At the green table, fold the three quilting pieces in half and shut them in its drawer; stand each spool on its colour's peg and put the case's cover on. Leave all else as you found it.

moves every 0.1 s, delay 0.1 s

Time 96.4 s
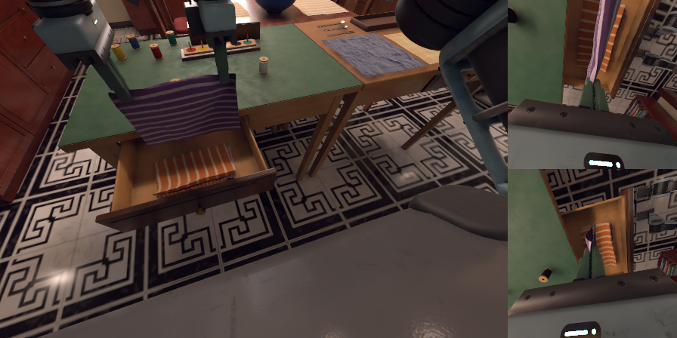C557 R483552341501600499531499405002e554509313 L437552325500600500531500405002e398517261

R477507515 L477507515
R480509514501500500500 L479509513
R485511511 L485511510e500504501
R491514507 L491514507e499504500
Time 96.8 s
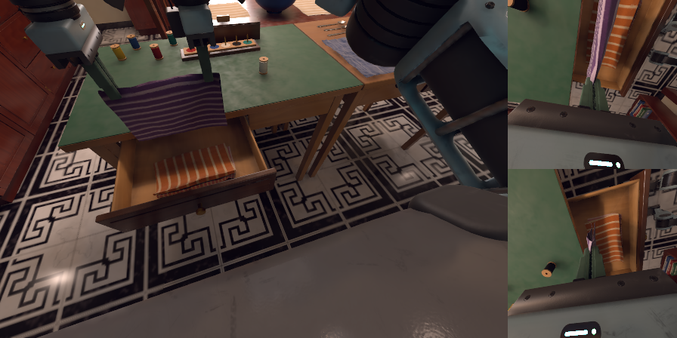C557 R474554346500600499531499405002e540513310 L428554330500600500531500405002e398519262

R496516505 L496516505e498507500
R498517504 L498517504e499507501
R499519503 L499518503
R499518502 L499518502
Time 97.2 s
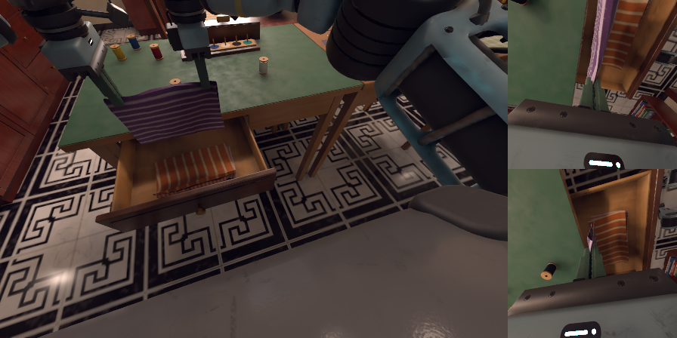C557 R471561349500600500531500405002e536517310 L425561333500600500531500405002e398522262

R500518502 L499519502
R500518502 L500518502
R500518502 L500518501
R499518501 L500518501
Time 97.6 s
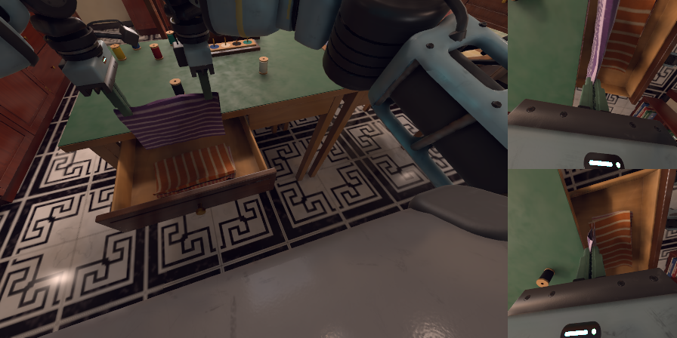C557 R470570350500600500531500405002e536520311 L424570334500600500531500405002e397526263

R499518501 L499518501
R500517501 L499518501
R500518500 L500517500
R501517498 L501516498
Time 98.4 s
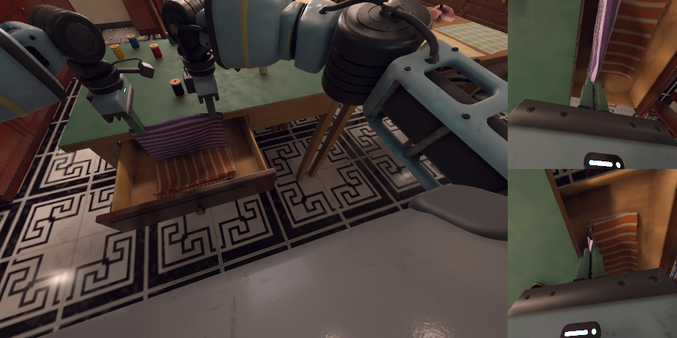C557 R471584349500600500531500405002e539527313 L425584333499600500531500405002e395532262

R504510489 L504510488
R504509488 L504510488
R503510487 L504510488
R503511488 L504511488
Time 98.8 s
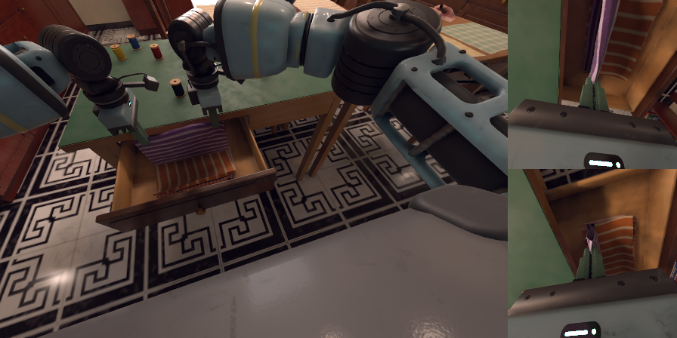C557 R472589344500600500531500405002e543529315 L426589328499600500531500405002e391535259

R504512488e508500502 L504512487
R504512488 L503512487
R504512488 L504512488
R504513488 L504513488
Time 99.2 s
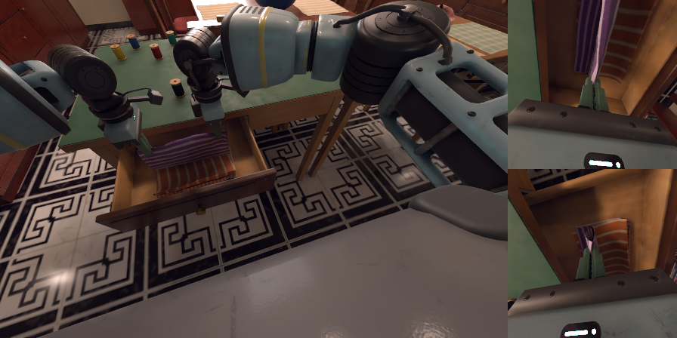C557 R474594339500600500531500405002e547529316 L428594323499600500531500405002e388537256

R504513488 L504514488
R504512488 L504513487
R503512488 L504512487e495502495
R503512488 L504512488
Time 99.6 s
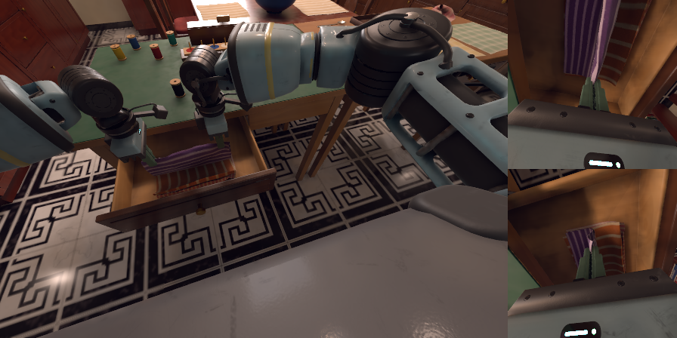C557 R476600334500600500531500405002e550531317 L430600318499600500531500405002e386540254

R504511488 L504511489500500499500
R504510488 L503511488
R504510488 L503510488
R503511489 L504510489
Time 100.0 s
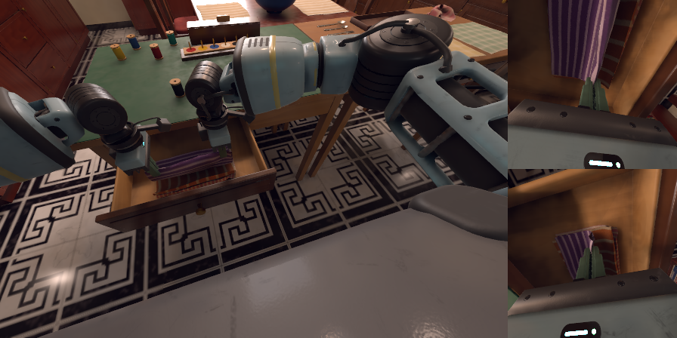C557 R477604328500600500531500405002e552533317 L431604312500600500531500405002e384542251

R503510490 L504509489
R503508490 L503509490
R503506492 L502507492
R502506494 L502505494
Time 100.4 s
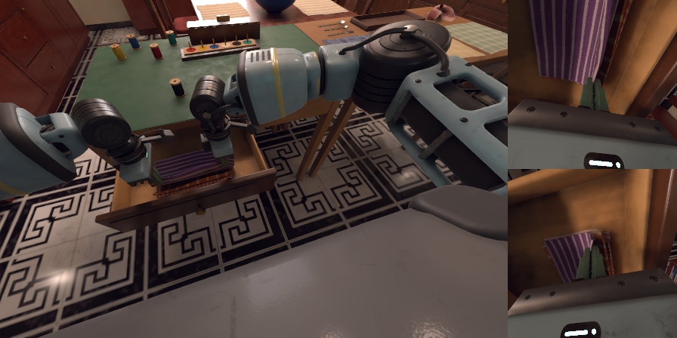C557 R479608324500600500531500405002e553534317 L433608308500600500531500405002e382544249

R501504496 L502504496
R501502497 L501503498
R500501499 L500501499
hold
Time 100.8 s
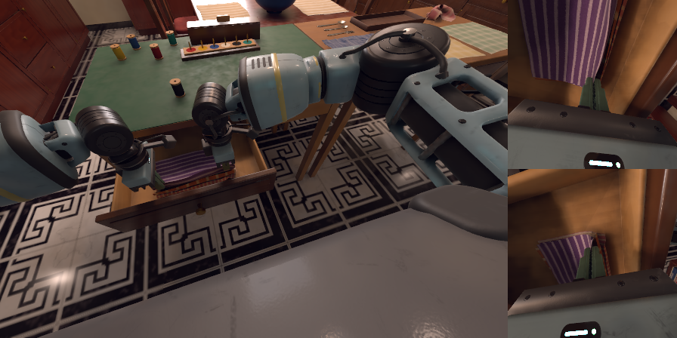C557 R480610322500600500531500405002e554535318 L434610306500600500531500405002e382545249

hold
hold
R500500500500500500510 L500500500500500500510
R500500500500500500522 L500500500500500500522
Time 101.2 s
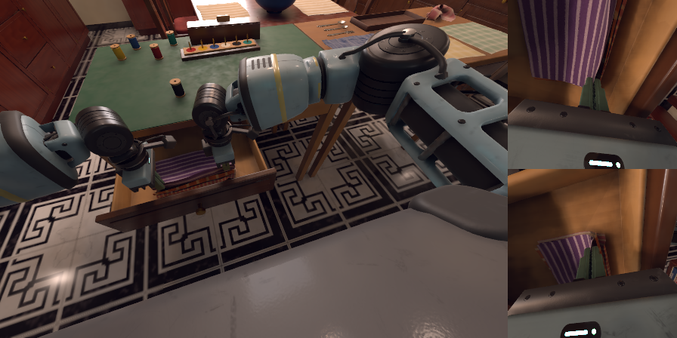C557 R480610322500600500531500405002e554535318 L434610306500600500531500405003e382545249

R501500500 L501500499
R501500499500500500511 L501500499499500501507
hold
L500500500500500500500
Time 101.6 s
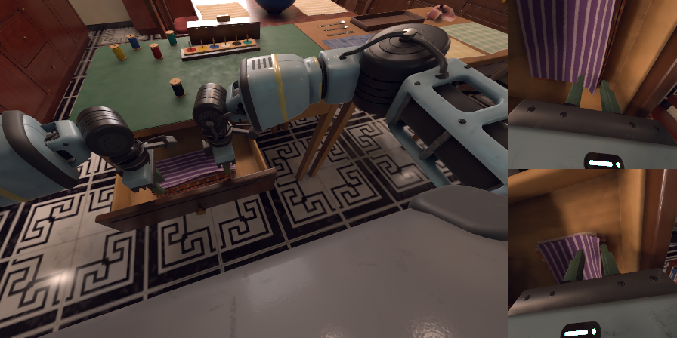C557 R480610322500600500531500405030e554535318 L434610306500600500531500405030e382545249

hold
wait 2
R500499501 L500500501
R500499500 L500499500
R500496499500500500507 L500496499500500500506
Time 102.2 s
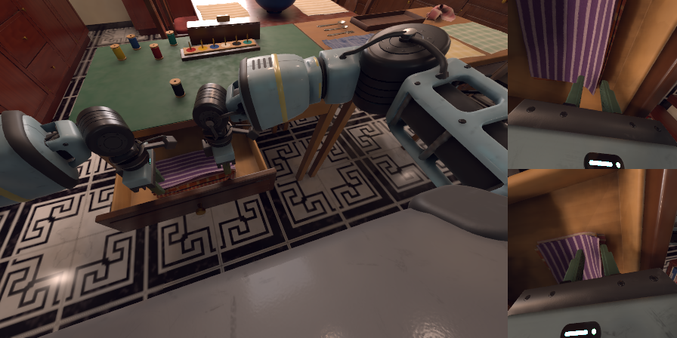C557 R480610322500600500531500405030e554535318 L434610306500600500531500405030e382545249

R501487499 L501487499500499500500
R501476500500500500504e504482499 L501477499500497500510
R502467500e505479499 L502468499500496500500
R503462501500500500504e507479499 L502465499500495500504e499481500
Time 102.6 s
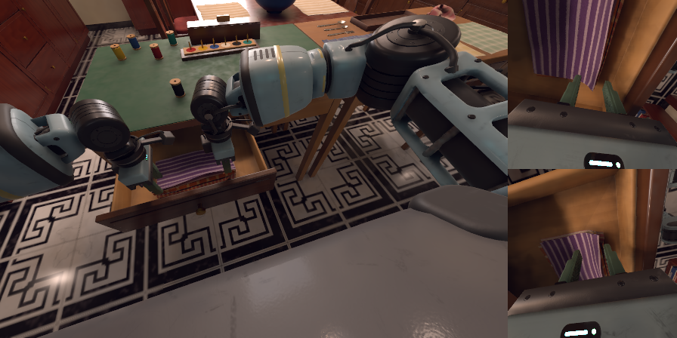C557 R480606321500600500531500405041e555531317 L434607305500600500532500405041e382542249

R506462503 L505468496500494500500
R509465506 L508472494500493499500
R510475507 L509482492501489499500
R510482508500500500504 L509488492502485498500
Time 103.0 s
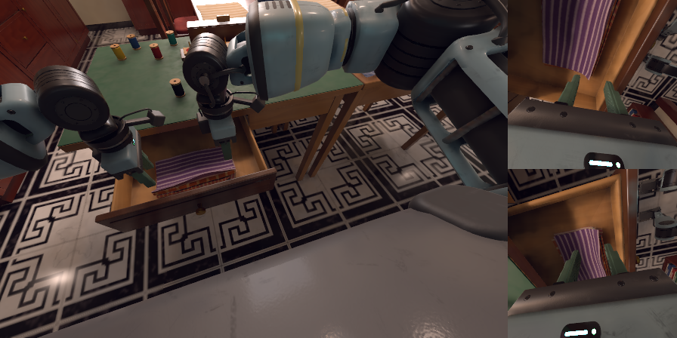C557 R483589323500600500531500405045e559523317 L436591304500600500541500409045e381535249

R511486509 L510492492502484497500
R512487509 L512494491502484497503
R513486510 L513495489502483498500
R513485510500500500503 L514495489502483498500e500495499
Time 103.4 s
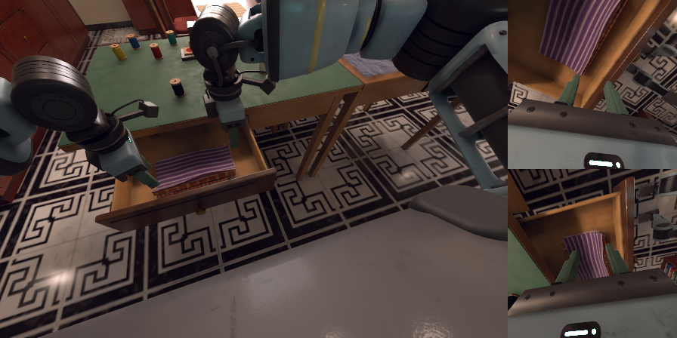C557 R487582326500600500531500405049e564520317 L440587300503600503559501419046e380534247

R514486511 L514495489502483497500e500495499
R513487510 L514496489502484497500e498497498
R512489510 L514498488502483497500
R510489509500500500503 L514499489503483498500
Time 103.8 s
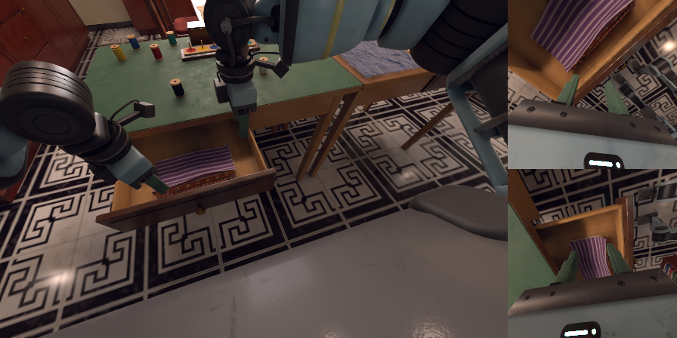C557 R492577331500600500531500405052e569518316 L446585296505600508577501437048e380533247

R510491509 L514500489503484498500
R509492509 L513502489504484498500
R508493508 L512503491505484499500
R508493508 L513505491506484499500
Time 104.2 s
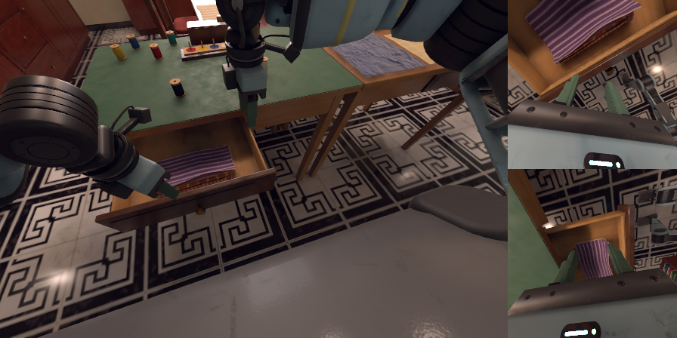C557 R497572335500600500531500405055e572516316 L453585290505599515592501460048e380533247

R507494509 L513506491507484499500
R506495510500500500503 L513507490507484499500e508500509
R506496509 L512507490506484500500
R506496508 L512506491506484500500
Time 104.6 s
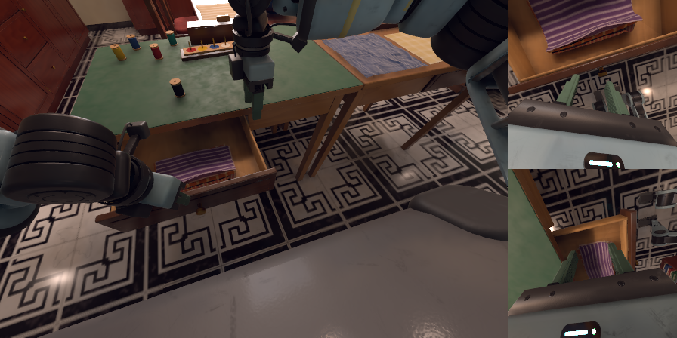C557 R500569339500600500531500405058e574516316 L458588286502597526599502484048e383534250

R505496507 L512507491506484499500
R504497506 L510507492506484499500
R503498506 L508506494506484499500
R503498506 L508507494506485499500
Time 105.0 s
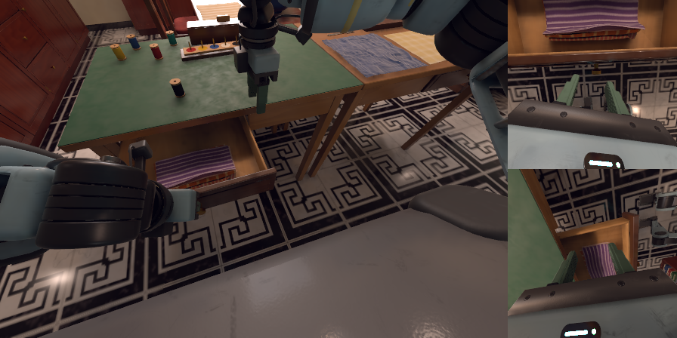C557 R502568342500600500531500405058e575516315 L463590283496594533600502505048e389536257

R504497507 L509513494506488500500
R505497508 L509519495505491501500e520512515
R504497506 L506521498504494501500
R502498504 L501519502504496501500
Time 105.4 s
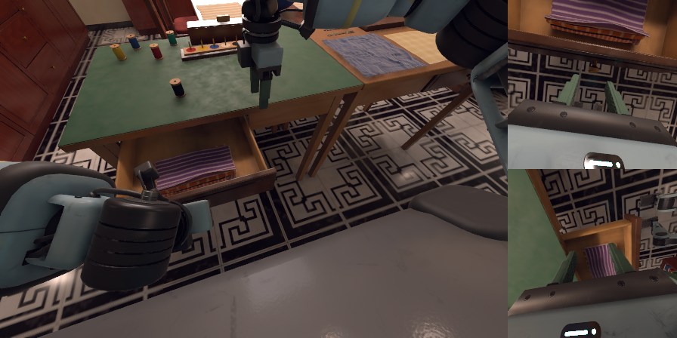C557 R504566345500600500531500405058e575516315 L467595280490591540597500525048e396540263

L499514502503497501500
R500500501 L500508501502498501500
L500504501
hold
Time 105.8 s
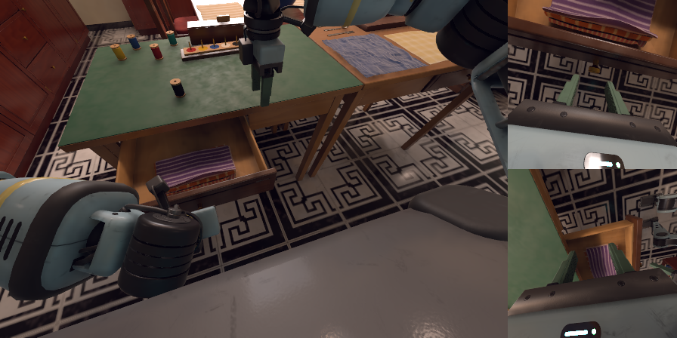C557 R505566346500600500531500405058e575516315 L468602281485588544595500531048e399545265

hold
hold
L500497500499500499505
L500493500498500499515
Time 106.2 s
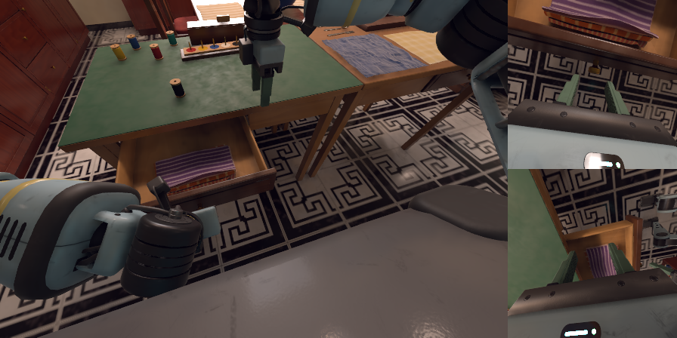C557 R505566346500600500531500405058e575516315 L467602281485588544595500531048e399545265

L500486501495500498500
L499481503493500498514
L498476508492500497500e491481494
L496474514490500497512
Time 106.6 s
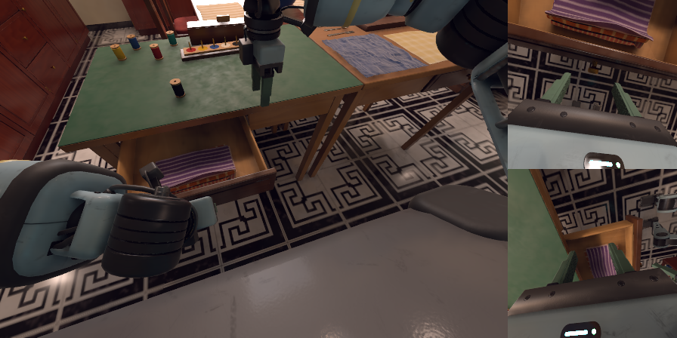C557 R505566346500600500531500405058e575516315 L467596282488592537595500531077e397542264

L493481521489500496500
L492492527488500496506
L490498532489500496500
L489500535490500497507
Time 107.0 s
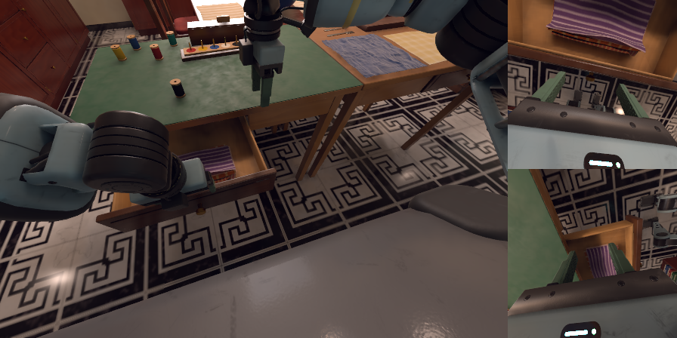C557 R505566346500600500531500405058e575516315 L465589290492597523595500531095e393537261

L489501534491500497500
L489501533492500497508
L490502532491500497500e510500508
L491505530491500497500
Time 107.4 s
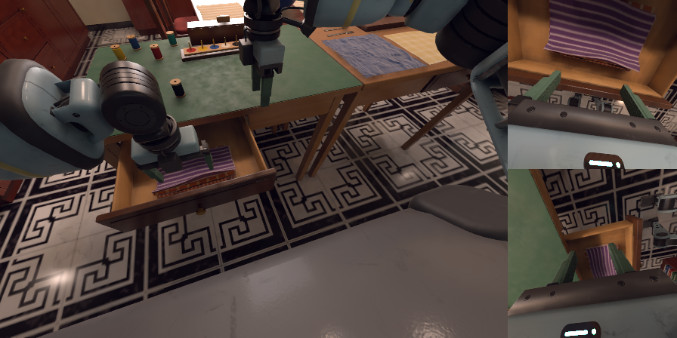C557 R505566346500600500531500405058e575516315 L460589305497600509595500531110e394538261

L492512525495500498500
L493520519
L496525512
L498527507
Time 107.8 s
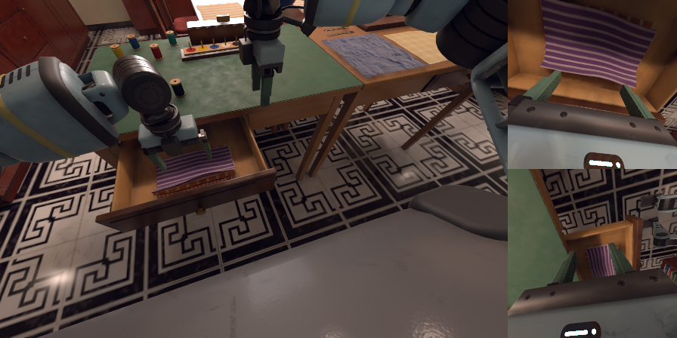C557 R505566346500600500531500405058e575516315 L456596316501600500595499531110e398541264

L499525503
L499520500
L501517498
L501516496e500504500
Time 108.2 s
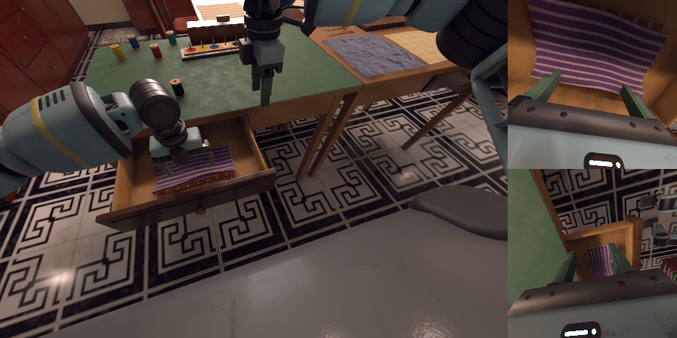C557 R505566346500600500531500405058e575516315 L456606317501600500595499531110e399546264

L502514495
L501511495
L501510495
L501510495
